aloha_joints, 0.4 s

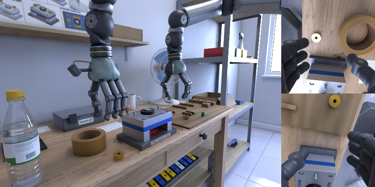R joints 109 25 -116 104 -70 15 -28, 500 -121 903, -5 0 -100, -97 -25 5, 66, tips 0 -41 145, 23 40 147, 0 42 147, -23 39 147. L joints 116 42 -126 109 -66 13 -23, 505 244 902, -1 -1 -100, 100 4 -1, 65, tips 0 41 145, 23 -39 147, 0 -42 147, -23 -39 147. Torso joints 694. Base. Camera 116 492 1017, 69 -70 -15, -71 -70 -2
[2.022, 0.731, -2.195, 1.910, -1.160, 0.220, -0.410, 0.52, 0.000, 0.041, 0.145, 0.023, -0.039, 0.147, 0.000, -0.042, 0.147, -0.023, -0.039, 0.147, 1.906, 0.445, -2.016, 1.820, -1.226, 0.263, -0.481, 0.52, 0.000, -0.041, 0.145, 0.023, 0.040, 0.147, 0.000, 0.042, 0.147, -0.023, 0.039, 0.147, 0.694, 0.000, 0.000, 0.000]

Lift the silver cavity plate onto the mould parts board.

[2.026, 0.720, -2.201, 1.889, -1.159, 0.220, -0.473, 0.80, 0.000, 0.060, 0.145, 0.023, -0.059, 0.147, 0.000, -0.060, 0.147, -0.023, -0.058, 0.147, 1.860, 0.188, -1.944, 1.658, -1.231, 0.272, -0.222, 0.81, 0.000, -0.061, 0.145, 0.023, 0.059, 0.147, 0.000, 0.062, 0.147, -0.023, 0.059, 0.147, 0.694, 0.000, 0.000, 0.000]
